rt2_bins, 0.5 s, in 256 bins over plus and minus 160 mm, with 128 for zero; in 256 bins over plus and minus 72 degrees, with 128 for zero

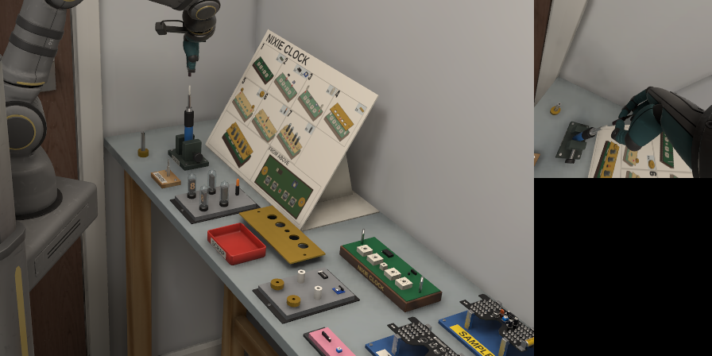R 467 -185 1011, 0 1 -100, 94 34 0, 0, tips 15 30 90, 16 44 91, 6 37 55. Camera -1170 -741 1659, 87 20 -46, 25 -97 6

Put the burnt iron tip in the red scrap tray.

0 80 89 118 128 128 128 254 128 128 128 128 128 128 128 128 128
